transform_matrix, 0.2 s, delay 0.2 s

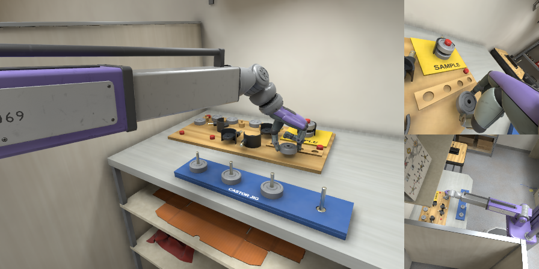R 821 -234 45, 0 0 -100, 49 -87 0, 22, tips 15 16 122, 15 74 123, 7 33 78, -8 29 70, -16 30 61. Base. Camera 167 -401 365, 74 55 -39, 57 -82 -7
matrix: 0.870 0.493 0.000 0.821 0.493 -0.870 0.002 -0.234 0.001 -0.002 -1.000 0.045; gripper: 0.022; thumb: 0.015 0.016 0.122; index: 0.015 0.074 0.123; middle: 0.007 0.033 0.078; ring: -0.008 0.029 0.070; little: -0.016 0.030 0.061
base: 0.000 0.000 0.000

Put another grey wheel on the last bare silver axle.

matrix: 0.606 0.795 0.000 0.762 0.795 -0.606 0.003 -0.277 0.002 -0.002 -1.000 0.108; gripper: 0.007; thumb: 0.016 0.038 0.117; index: 0.018 0.051 0.119; middle: 0.007 0.031 0.072; ring: -0.008 0.028 0.065; little: -0.016 0.031 0.058
